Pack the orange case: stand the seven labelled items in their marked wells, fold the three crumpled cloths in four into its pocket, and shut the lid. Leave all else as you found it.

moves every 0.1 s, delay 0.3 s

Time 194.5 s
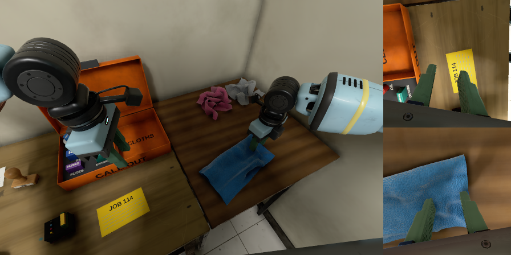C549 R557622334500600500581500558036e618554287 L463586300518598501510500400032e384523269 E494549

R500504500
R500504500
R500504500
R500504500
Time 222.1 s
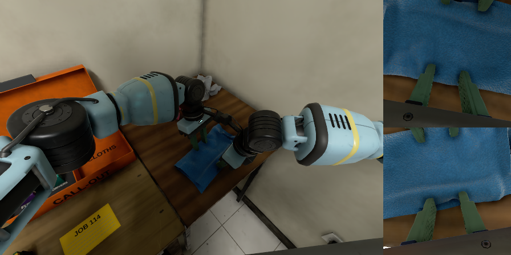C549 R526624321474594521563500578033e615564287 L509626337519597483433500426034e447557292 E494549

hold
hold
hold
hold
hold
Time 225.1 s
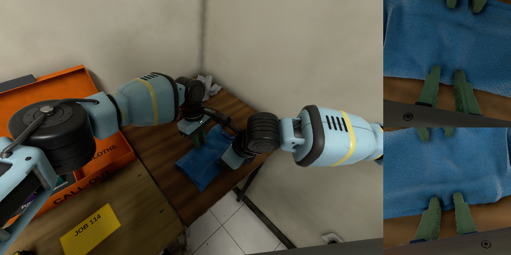C549 R526626321474594522563500578020e615565287 L509627338519597483433501426020e447557293 E494549

R500504500499500500495 L500504499500500500494
hold
R500503499499500500497 L500504500500500500497
hold
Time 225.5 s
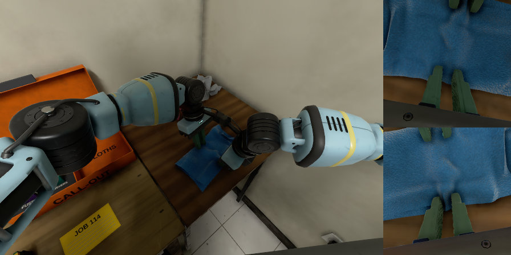C549 R526626321474594522563499578009e615566287 L509627338519597483433500426009e448557293 E494549

R500504500499500500497
L501503500
hold
hold
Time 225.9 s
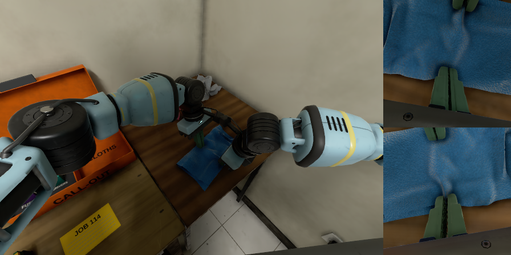C549 R526626321474594522563499578003e615566287 L509627338519597483433500426001e447557293 E494549

hold
R500504500499500500504 L501504500
hold
hold
hold
L500503500
hold
L501504500
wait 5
L500503500
hold
L501504500
R500503500
hold
R500504500
L500503500
hold
L501504500
hold
hold
hold
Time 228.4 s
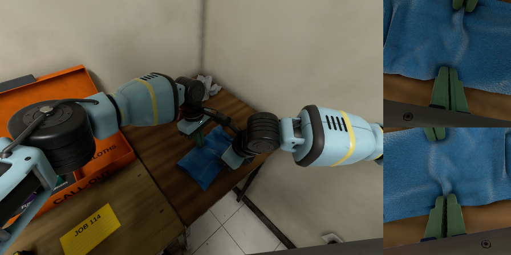C549 R526626321474594522563500578003e615566287 L509627337519597483433500426000e447557293 E494549

hold
hold
L500503500
hold
L501504500
hold
hold
hold
hold
L500503500
hold
L501504500
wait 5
L500503500
hold
L501504500
hold
hold
hold
L500499501
L500497501500501501500
L500494501
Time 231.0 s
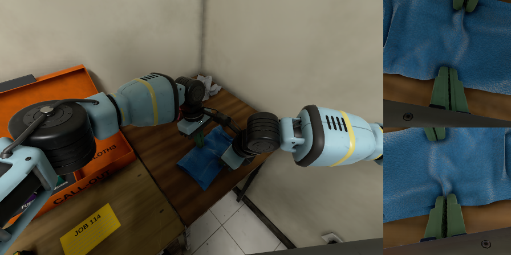C549 R526626321474594522563500578003e615566287 L509627338519597483433500426000e447557293 E494549

L500491500
R500504500500500500500 L499491501
L500495501501500501500
hold
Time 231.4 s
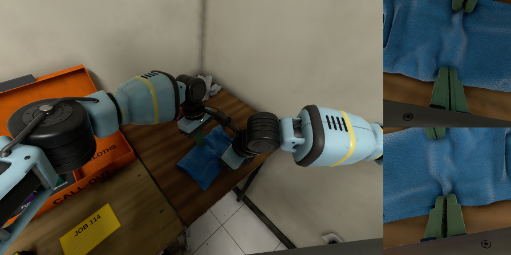C549 R526626321474594521563500578003e614565287 L509625337518597483432500427000e448556293 E494549

L501500500
L500500500
hold
R500500500500500500500
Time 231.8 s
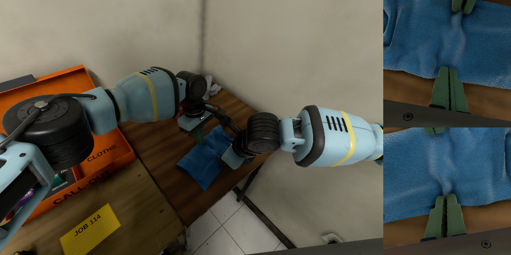C549 R526626321474594522563500578003e615566287 L509623338517597484432500427000e447555293 E494549

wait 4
R500499500 L501500500500500500540
R500498500 L501500499501500501500
R501495500 L502499498
R501494499 L502498497501500501500
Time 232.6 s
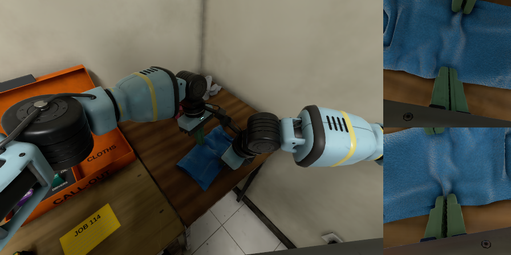C549 R526626321474594522563499578003e615566287 L509622338517597484432500427000e447555293 E494549

R501493499 L502498497502500502500
R501493499 L502499497502500502500
R501493500 L502499498502500502500
R501494500 L502499498
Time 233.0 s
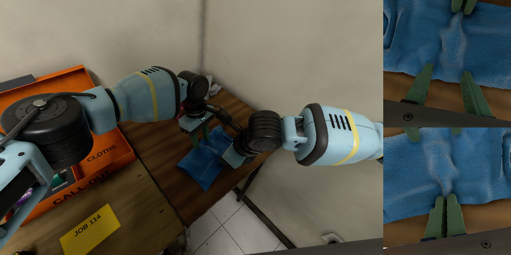C549 R526624321474594522563500578003e615565286 L510622337516598485432500427040e447554293 E494549

R500495500499499500500 L502499498501500501500
R500497500 L501499498
R500499500500500500500
hold
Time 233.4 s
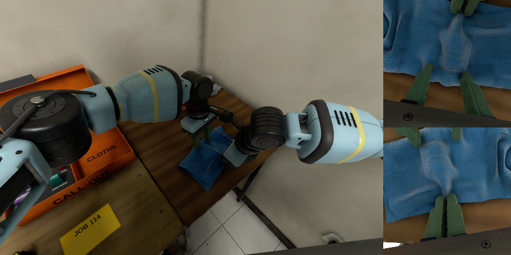C549 R527621321474594522563500578003e616563286 L511621336513598488432500427040e447553293 E494549

hold
L501502500
L502504500
L502506501
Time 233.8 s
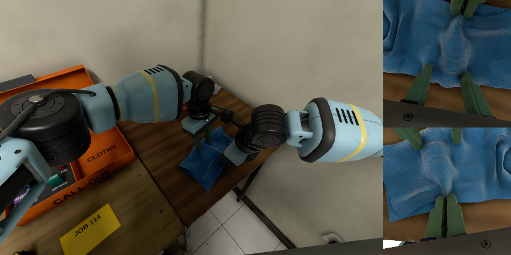C549 R527620321474594521563500578003e616563286 L511621335513598488432500427040e447552293 E494549

L502506501
L501505501
L501503501
hold
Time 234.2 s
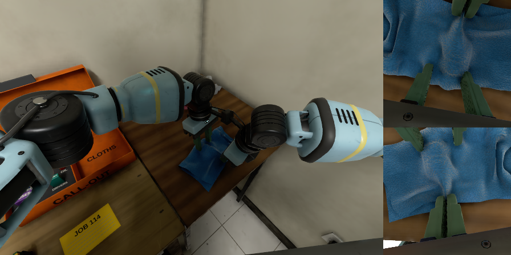C549 R527620321474594521563500578003e616563286 L512622335513598488432500427040e448553293 E494549

hold
hold
L500501500
L500502500
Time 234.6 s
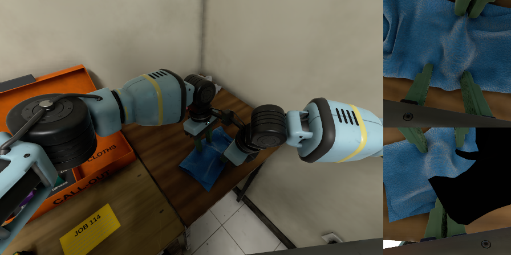C549 R527620321474594521563500578003e616563286 L512624336513598488432500427040e449554293 E494549

L500503500
L500504500
L500504499
L500504499
L500504500
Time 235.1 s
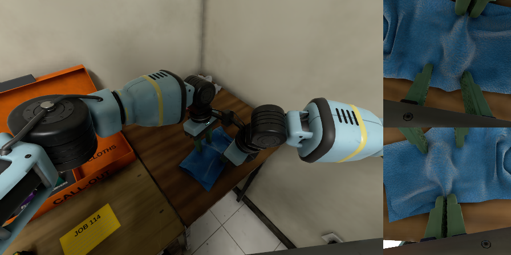C549 R527620321474594521563500578003e616563286 L512625336513598488432500427040e449555292 E494549

L500503500
L500503500
L500504500
L500500500
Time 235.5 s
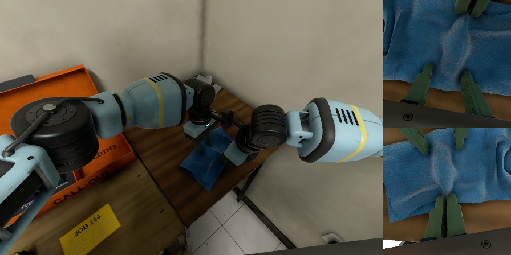C549 R527620321474594521563500578003e616563286 L512627335513598488432500426040e449556292 E494549

hold
hold
hold
hold
hold
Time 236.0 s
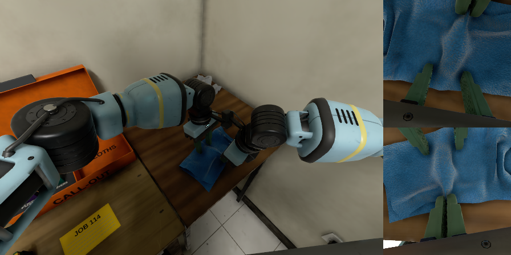C549 R527620321474594521563500578003e616563286 L512627335513598488432500426040e449556292 E494549

L500500500500500500493
L500501500
L500503500
hold
L500503500500500500493
L500504500
